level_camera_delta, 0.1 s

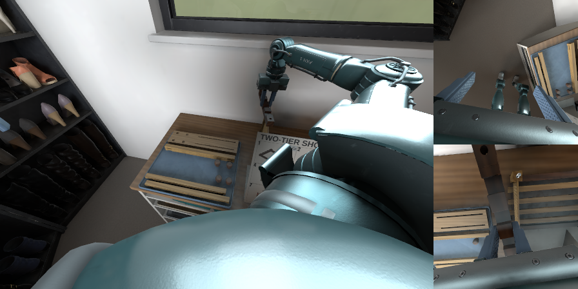R 219 345 574, 0 100 0, 100 0 -8, 26. L -458 175 177, 0 100 0, 74 0 67, 110. Base. Head -42 47. Camera 610, 0 73 68, 100 0 0

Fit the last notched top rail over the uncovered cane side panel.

R534498510500514500475 L500500500
